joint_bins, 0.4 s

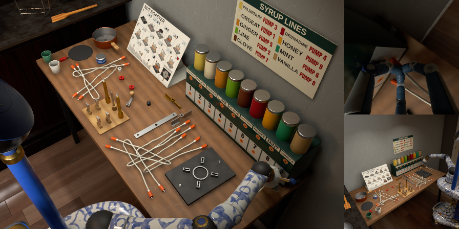R joints 50 75 75 69 98 -49 20, 755 -168 55, 56 1 -83, -83 -2 -56, 1, tips 0 -7 129, 7 4 135, -10 3 134. Torso joints 513. Base. Camera -19 -502 1324, 38 53 -76, 81 -59 0

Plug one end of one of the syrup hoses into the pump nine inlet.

131 127 128 133 128 129 130 15 128 128 128 126 127 127 130 127 127 128 128 128 128
